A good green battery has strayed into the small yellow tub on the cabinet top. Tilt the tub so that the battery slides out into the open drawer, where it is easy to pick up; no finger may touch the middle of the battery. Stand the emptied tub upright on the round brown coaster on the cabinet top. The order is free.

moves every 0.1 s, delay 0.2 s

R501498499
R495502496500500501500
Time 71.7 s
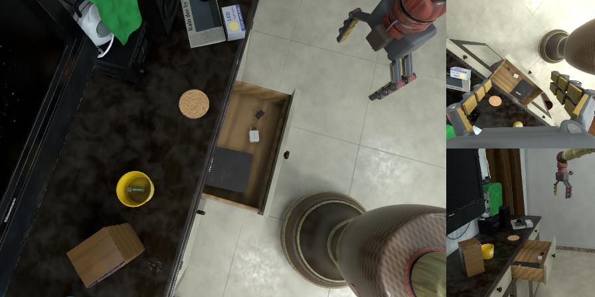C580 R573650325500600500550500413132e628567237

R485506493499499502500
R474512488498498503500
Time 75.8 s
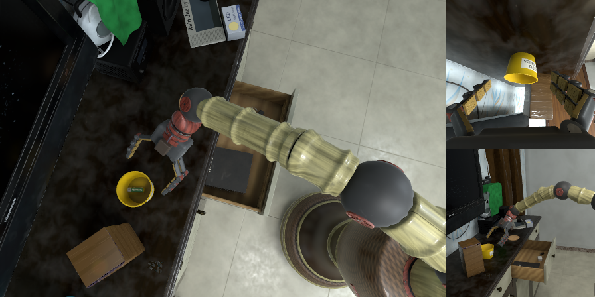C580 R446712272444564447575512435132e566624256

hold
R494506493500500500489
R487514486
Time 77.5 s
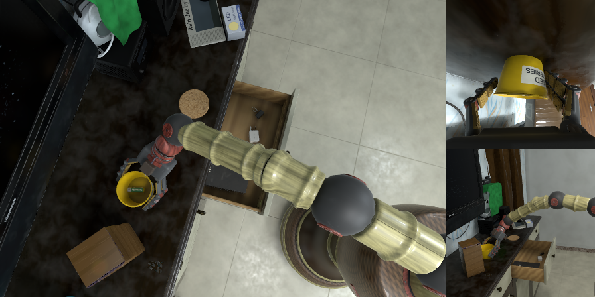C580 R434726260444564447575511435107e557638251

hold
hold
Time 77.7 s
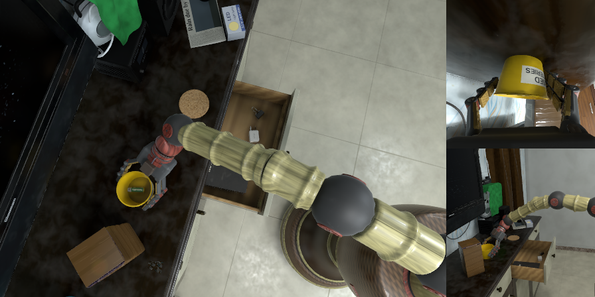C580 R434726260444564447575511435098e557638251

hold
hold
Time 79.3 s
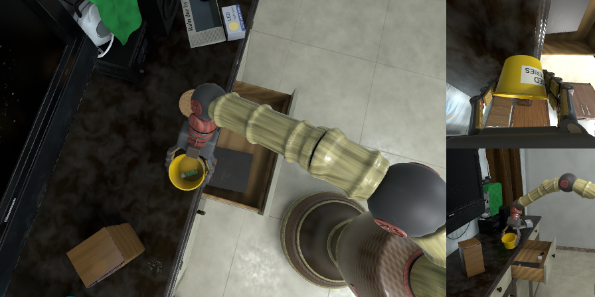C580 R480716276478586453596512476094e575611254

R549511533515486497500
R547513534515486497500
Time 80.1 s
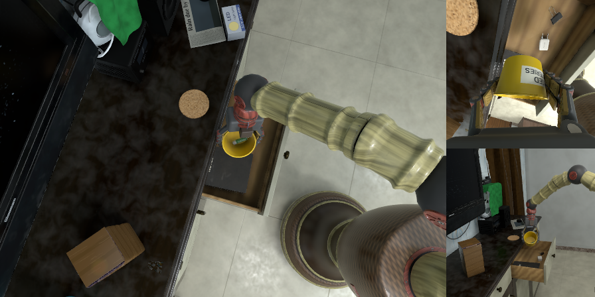C580 R514730304493599486598510518094e586604257

R510541521511491501500
R504539515509493502500
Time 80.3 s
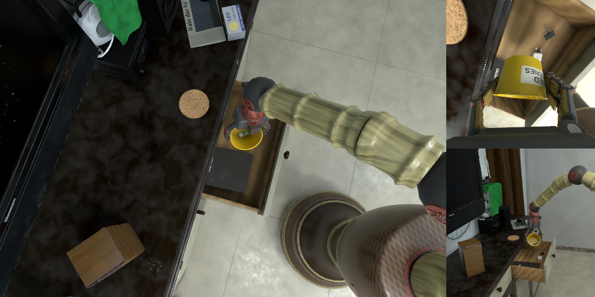C580 R519737310493600495596508527094e586607259

R500534508507496502500
R499527505505498501500
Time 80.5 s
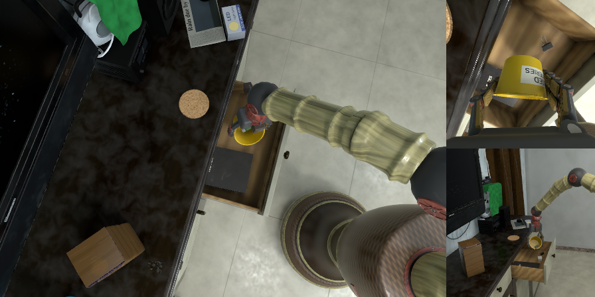C580 R520746315492600501594507533094e585611261

R499515502
R500505500
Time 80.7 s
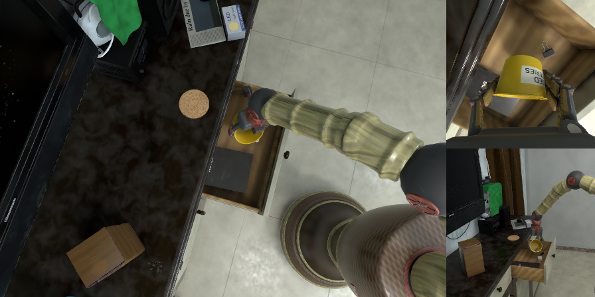C580 R520753316491599504593507535094e583614262

hold
Re496498504
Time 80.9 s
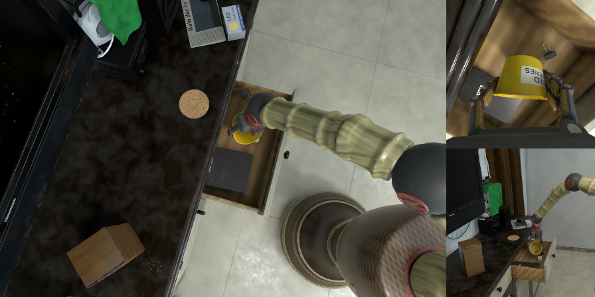C580 R519756317491599505593506536094e583615262

hold
hold
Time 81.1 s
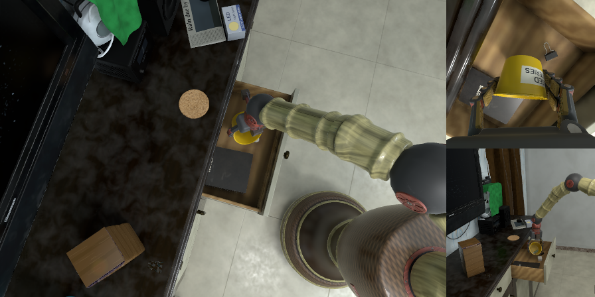C580 R519756316491599506593507536094e582615262

hold
hold
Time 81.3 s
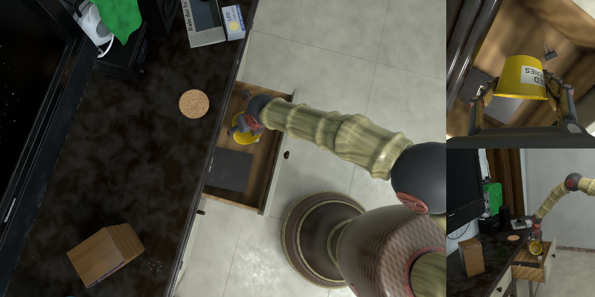C580 R519756316491599506593507536094e582614262

R499504502507500502500
R496509504514500504500
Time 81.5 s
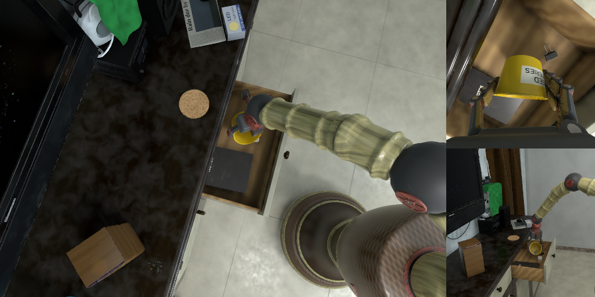C580 R519756316491599506593507536094e582614262

R493512503517500505500
R491510504518500505500
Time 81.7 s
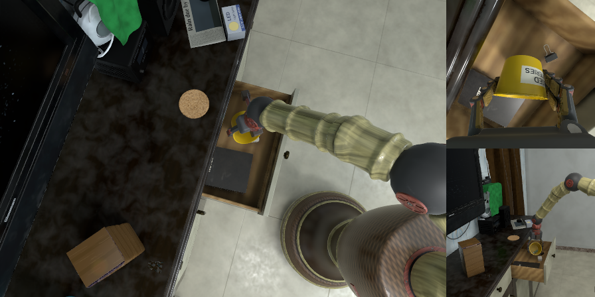C580 R518759318488598517593505537094e582614260

R490510503518500505500
R489509503517500505500
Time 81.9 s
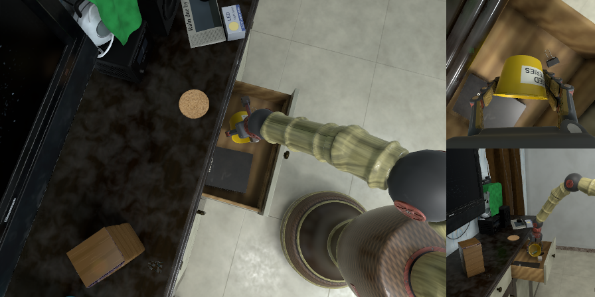C580 R517761318485595526593504537094e580616257

R489507502516500505500
R490504501516500505500
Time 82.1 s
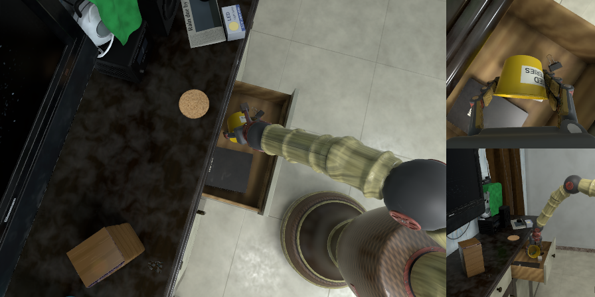C580 R514763319482591537593503538094e580619254

R491502500515500504500
R492500500513500504500
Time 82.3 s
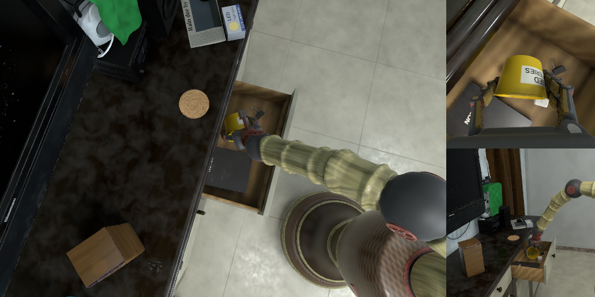C580 R511765319479585548592502538094e582626248

R495499500511500503500
R499497498510500503500
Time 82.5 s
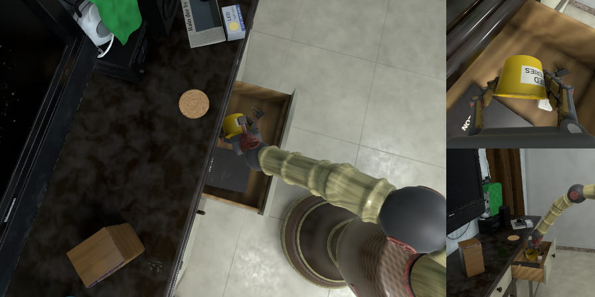C580 R510765319477581554592501538094e585632244

R501495497510500503500
R503495496510500503500
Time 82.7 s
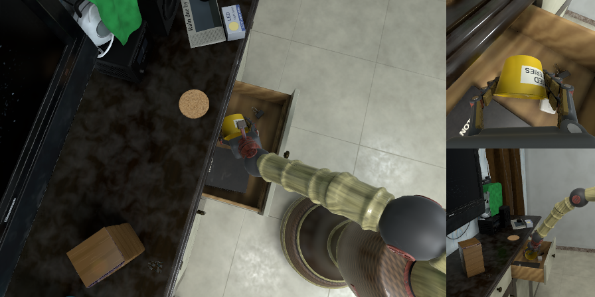C580 R509765319476577559592500538094e587636241

R502495497510500503500e505514488
R501496499510500503500
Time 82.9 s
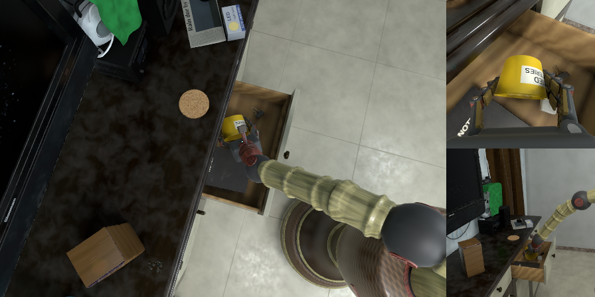C580 R510765319474572564592499538094e590639237

R500496502509500503500
R500496503508500503500e500512496
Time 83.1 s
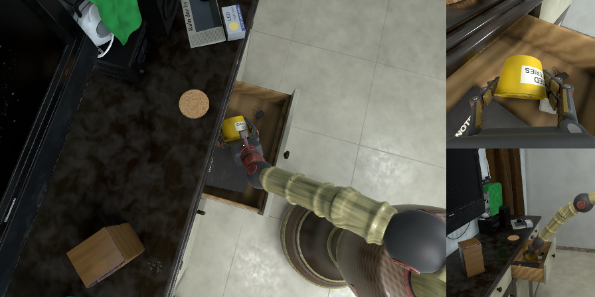C580 R510764318473567569592498538094e590641235

R500495503508500503500e496508498
R501497502508500502500
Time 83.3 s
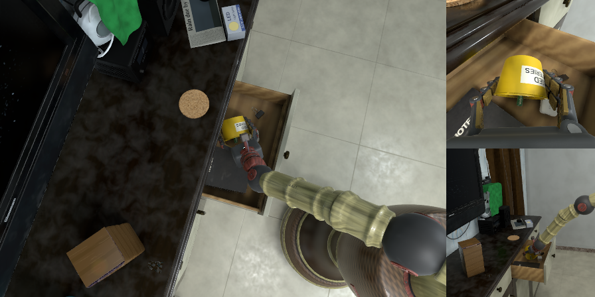C580 R509764319472563572593498538094e591644234

R501498501506500502500
R501498500
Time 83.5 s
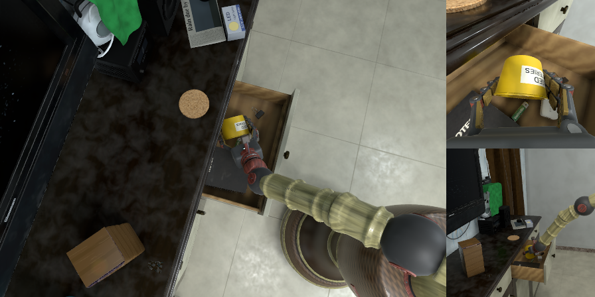C580 R509763320471558576593497538094e591645234

hold
hold
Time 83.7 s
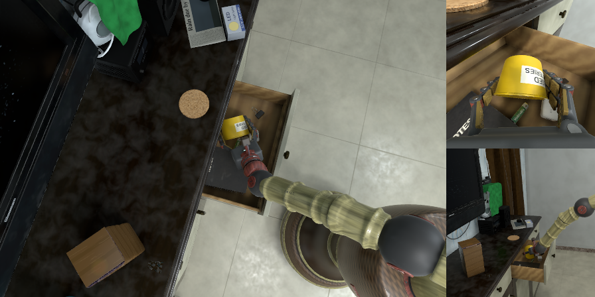C580 R509763320470556577593497538094e591646233

R513488505497503499500
R525477510493506498500
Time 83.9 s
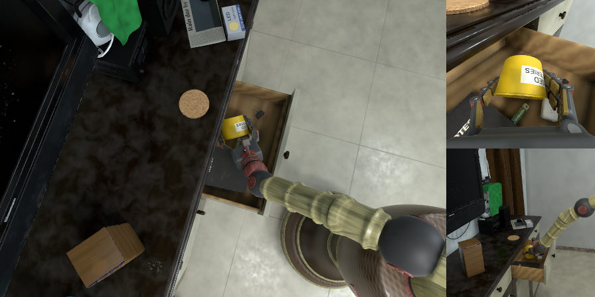C580 R509763320470556577593497538094e591646233

R530461512488509498500
R529455509485511497500
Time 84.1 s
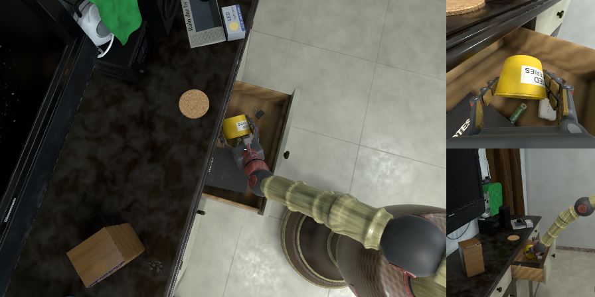C580 R515758322475561575594498533094e593641234

R521449507484513498500
R514452504484514498500
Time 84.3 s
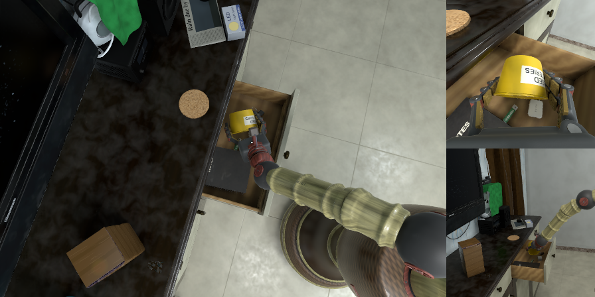C580 R520749324482569570597499526094e594629236

R505455503483514499500
R500459502483513499500
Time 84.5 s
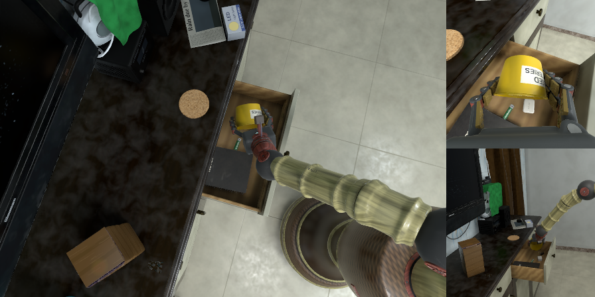C580 R522742325487575565598501519094e594617238

R496463501483513500500
R492466500483513501500
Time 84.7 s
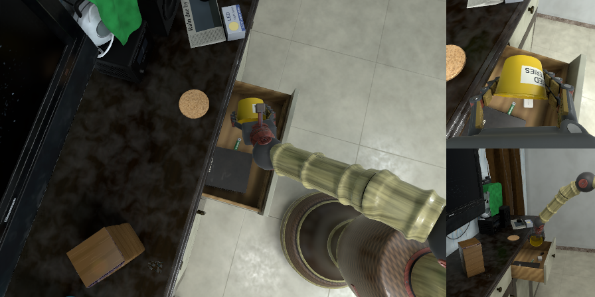C580 R522734325493582557600502509094e592608241

R488469500483513502500
R484472500483513503500
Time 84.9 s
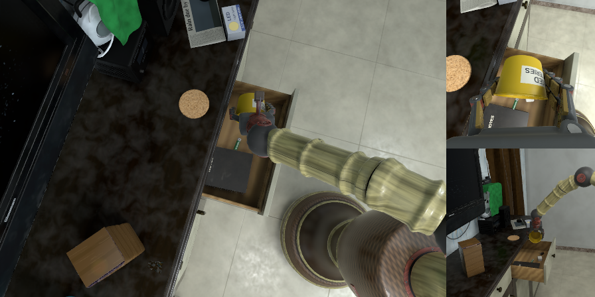C580 R520727326498588548600503500094e591604244

R482476501483513504500
R480479501483513505500
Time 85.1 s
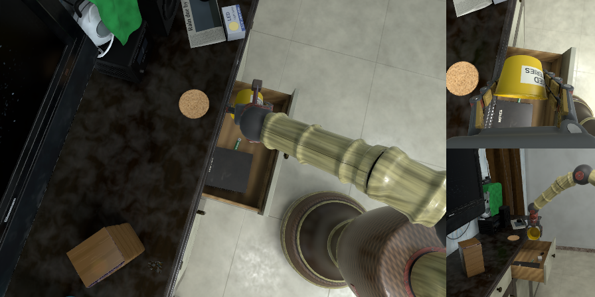C580 R516721326500594535599504488094e589603247

R478482501484512506500
R477484501484512506500
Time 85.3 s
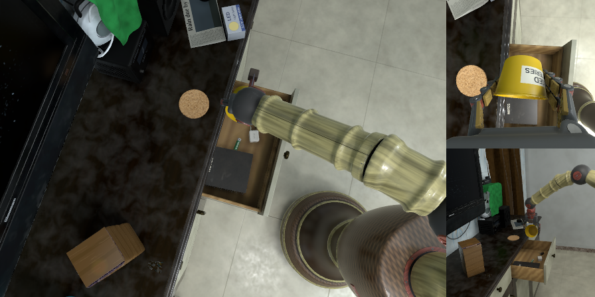C580 R512717326500597524597505478094e587604250

R476487502485512507500
R475490502485513508500
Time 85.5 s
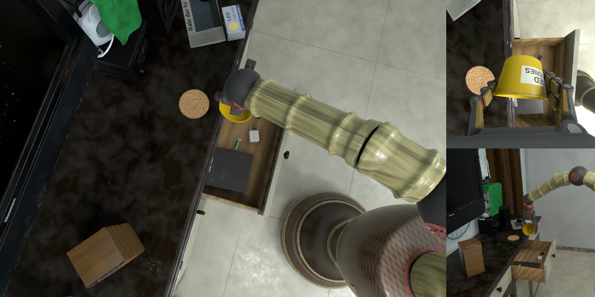C580 R508715326499599516596506472094e585607254

R475492503485513509500
R475493503485512510500
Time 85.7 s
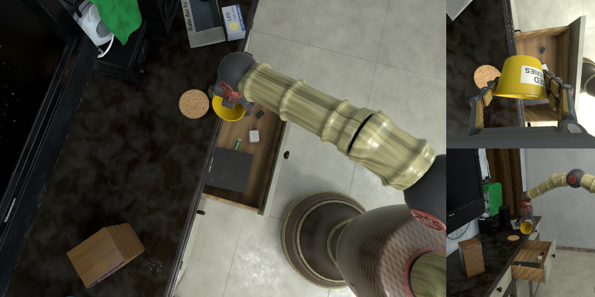C580 R501713327494600503591507460094e583611258

R475495503486512511500
R476496503486512511500
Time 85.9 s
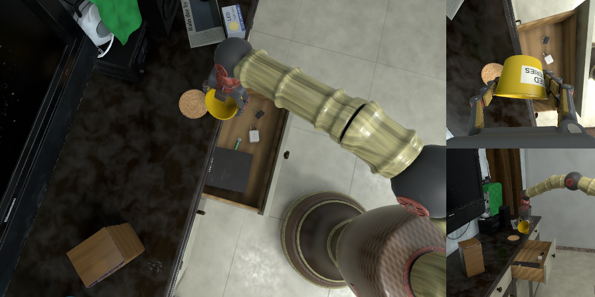C580 R496712327487599494587508452094e581615263

R476498503487512511500
R477500503487512512500
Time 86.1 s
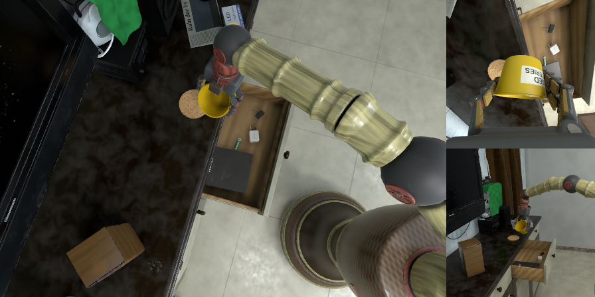C580 R492712328482598488583509446094e580620267

R478502503487512513500
R480503503488512514500
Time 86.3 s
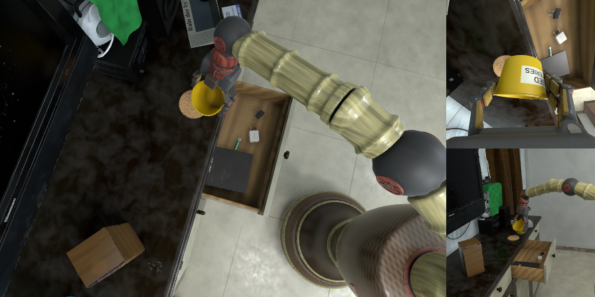C580 R487712329474595481578509438094e579624270

R482505503489511515500
R483506503489511515500
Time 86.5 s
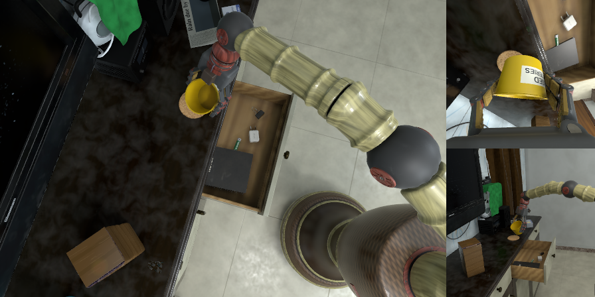C580 R482713329464590476572510431094e580628273

R486508502489510515500
R488510502490508514500
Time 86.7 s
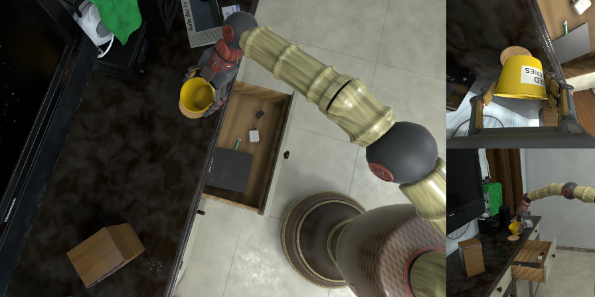C580 R479715330454584472565511425094e581631275

R492511501491505513500
R495511501492502512500
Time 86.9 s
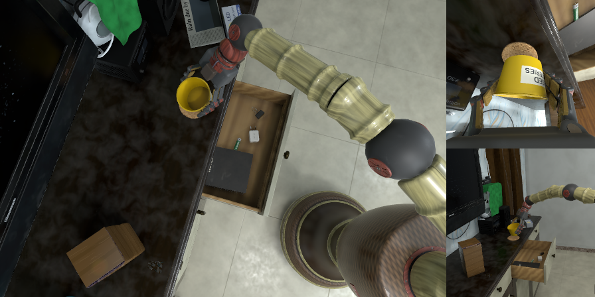C580 R475718330443575468559511420094e582633277

R498511500494501511500
R499512499495500509500
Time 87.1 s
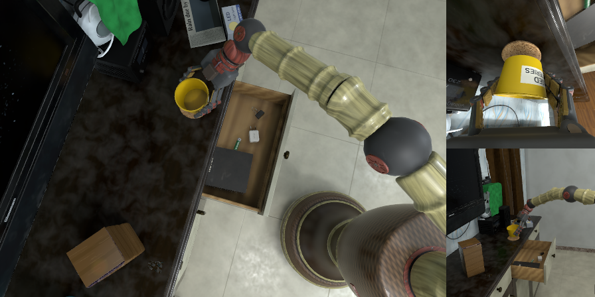C580 R474719331438571466557511419094e583637279

R500510499
R501509500
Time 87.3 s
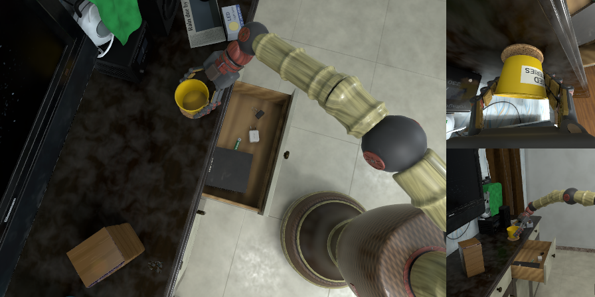C580 R474722331434565463556511418094e584641280

hold
hold
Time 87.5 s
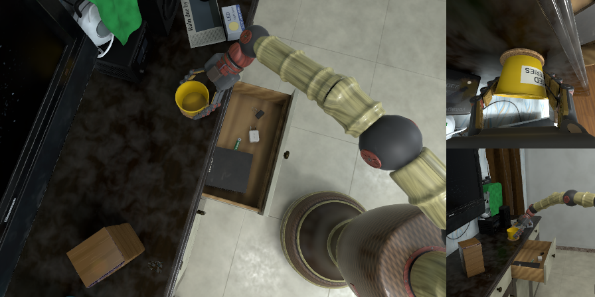C580 R473725331433564463556512418094e584643281

R502500499500501500520
hold
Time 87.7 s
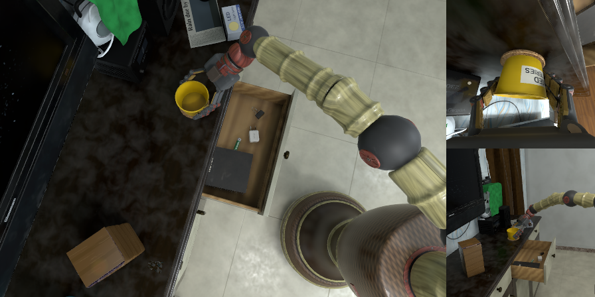C580 R473725331433564463556511418094e583643281

hold
hold
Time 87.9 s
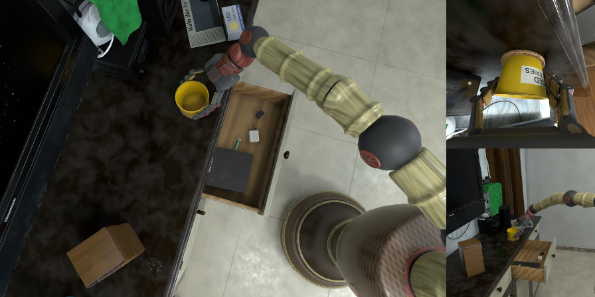C580 R474725331432564463556511418094e584643281

hold
R502499499
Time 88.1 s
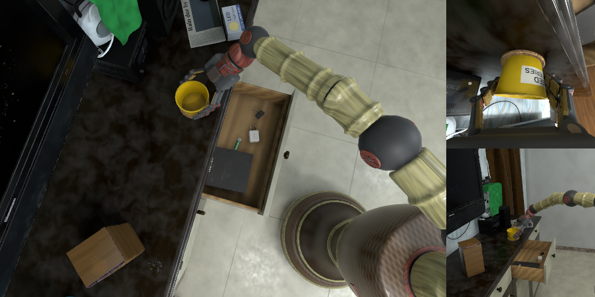C580 R474725331433564463556511418100e584643281

hold
hold
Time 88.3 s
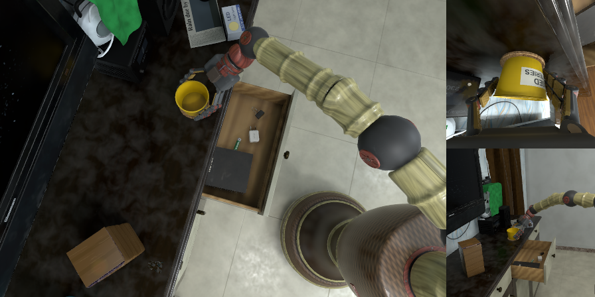C580 R473725331433564463556511418111e584643281

R503496499500500500517
R509491502
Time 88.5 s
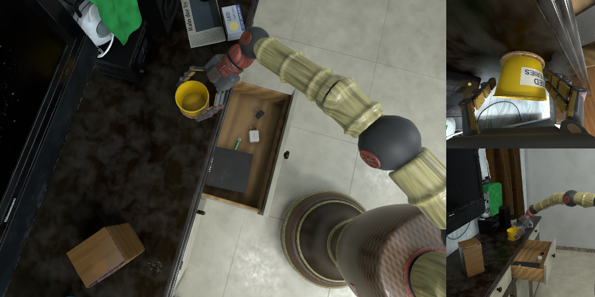C580 R474725331432564463556511418116e584643281

R516484507
R522475511
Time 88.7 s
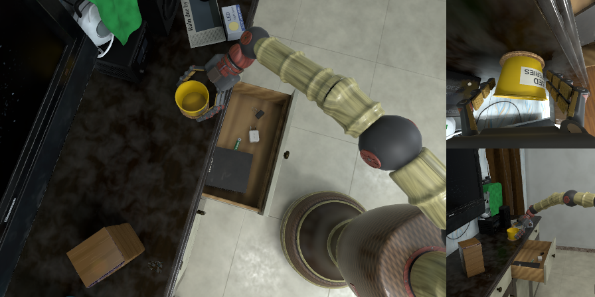C580 R474725331433564463556511418124e584642281

R526469512
R527465512
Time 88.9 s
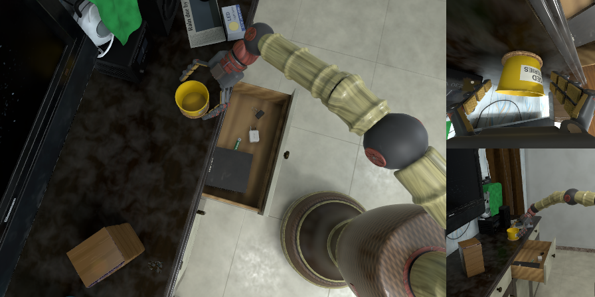C580 R480719334432564463556511418132e587639282

R527463513
R523464511500499500500
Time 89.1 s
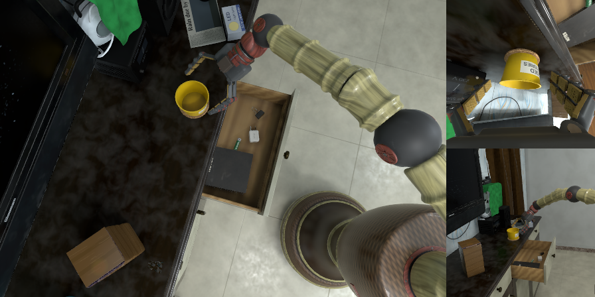C580 R484714336432564463555512418132e590634282

R520466509
R515470506
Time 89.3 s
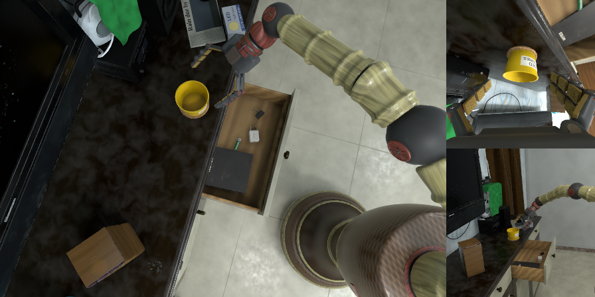C580 R489706339432564463556512418132e593630283

R512473505
R508484502
